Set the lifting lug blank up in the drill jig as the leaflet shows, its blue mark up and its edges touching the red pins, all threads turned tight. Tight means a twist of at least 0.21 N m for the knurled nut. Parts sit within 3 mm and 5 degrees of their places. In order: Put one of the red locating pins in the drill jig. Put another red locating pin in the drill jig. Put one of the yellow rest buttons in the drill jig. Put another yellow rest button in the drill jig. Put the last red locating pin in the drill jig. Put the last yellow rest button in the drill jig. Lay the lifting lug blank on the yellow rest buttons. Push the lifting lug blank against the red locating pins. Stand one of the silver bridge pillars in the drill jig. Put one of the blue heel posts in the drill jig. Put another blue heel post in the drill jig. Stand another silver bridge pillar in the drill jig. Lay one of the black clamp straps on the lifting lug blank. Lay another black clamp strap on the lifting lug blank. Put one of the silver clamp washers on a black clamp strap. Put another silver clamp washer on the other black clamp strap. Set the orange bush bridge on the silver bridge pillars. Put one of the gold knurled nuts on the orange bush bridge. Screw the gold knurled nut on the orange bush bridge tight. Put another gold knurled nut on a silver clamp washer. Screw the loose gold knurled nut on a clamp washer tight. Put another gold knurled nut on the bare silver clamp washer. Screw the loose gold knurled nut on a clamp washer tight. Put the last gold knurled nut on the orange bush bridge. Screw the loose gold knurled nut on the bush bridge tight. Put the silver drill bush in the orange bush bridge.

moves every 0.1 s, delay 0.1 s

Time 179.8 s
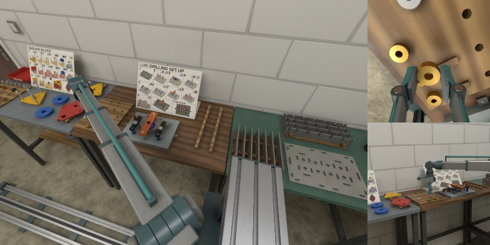C546 R369676431499600500568500574031e382621411

R565486504500484499500
R564486505500483500500
R564485505500483500500
R564486504500483500500
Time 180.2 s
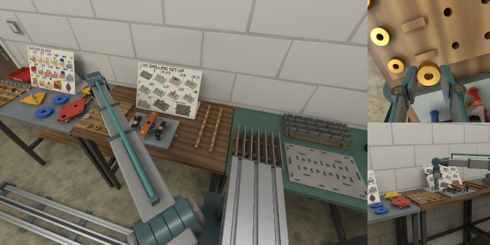C546 R395670433499600500549500587031e408615411

R565486504500483499500
R565486504500483499500
R565485504500483499500
R564486504500484500500
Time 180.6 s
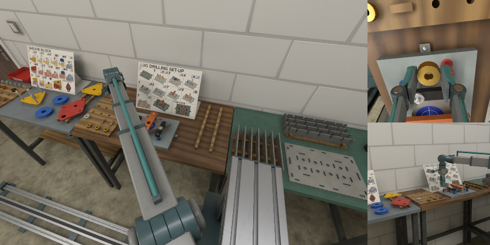C546 R415666434499600500533500594031e423612411

R564488504500485500500
R565490504500486500500
R565494504500487499500
R559503504500488499500
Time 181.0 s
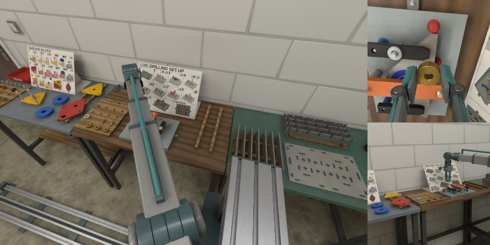C546 R440662436499600500513500599031e448608412

R550512504500490499500
R534518502500493500500
R519518501500496500500
R507512500501498500500
